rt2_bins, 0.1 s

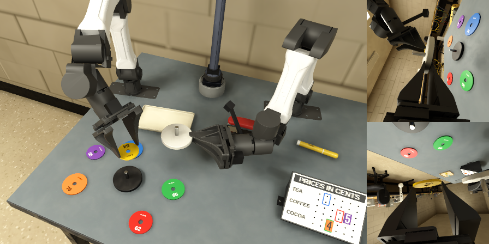R 454 -166 160, 42 61 -67, -83 56 -1, 53. L 370 -12 143, 29 -96 1, 0 -1 -100, 12. Camera 854 60 711, -68 -14 -72, -19 98 -1

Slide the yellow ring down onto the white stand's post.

0 119 138 138 128 128 131 86 128 128 128 128 128 128 249
